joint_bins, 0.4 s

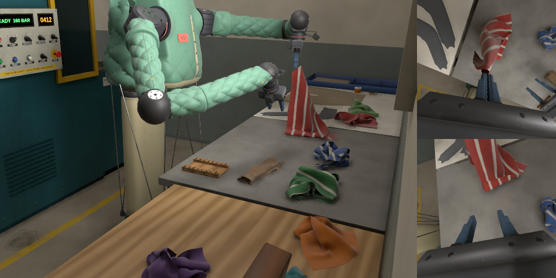R joints 52 44 -64 120 80 -65 -24, 633 -22 974, 0 62 -79, 100 -1 -1, 48. L joints 82 56 -76 126 90 -98 86, 624 226 1125, 0 0 -100, 30 -95 0, 2. Torso joints 756. Base. Camera 1228 -1631 1393, -48 82 -32, 86 51 2

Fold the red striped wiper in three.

107 138 134 143 132 157 118 111 144 131 137 141 151 116 95 2 130 128 128 128
